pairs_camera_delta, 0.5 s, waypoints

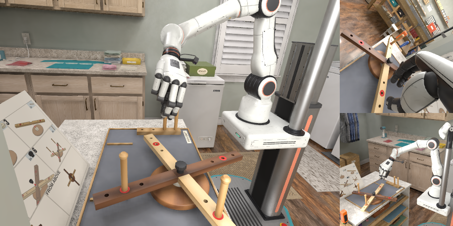R -14 -7 714, -31 92 23, 24 31 -92, 37, tips 22 37 176, 34 95 178, 9 96 178, -14 57 94, -30 55 84. Camera 448, 6 -92 -39

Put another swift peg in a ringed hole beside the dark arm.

position x=+49 y=-37 z=+144 rotation rx=+1.4 ry=+2.4 rz=+2.1 grip=-1 thumb thumb_x=+0 thumb_y=-1 thumb_z=+0 index index_x=+0 index_y=+0 index_z=+0 ring ring_x=+0 ring_y=+0 ring_z=-1 little little_x=+0 little_y=+0 little_z=+0
